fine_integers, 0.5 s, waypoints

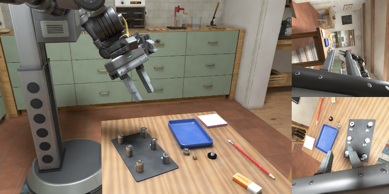R 353 -723 159, 43 -23 -87, -78 -58 -23, 40. L 515 -124 176, 17 -98 4, -34 -2 94, 30. Camera 248 -1312 396, 17 91 -38, 98 -19 0
35279,-72311,15944,-26755,14387,-7963,4016,51534,-12367,17639,15387,-1371,4113,3020

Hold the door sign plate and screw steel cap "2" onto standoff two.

36243,-77426,8840,-26319,20148,-4665,4016,52217,-18252,11058,15597,2007,2089,3020
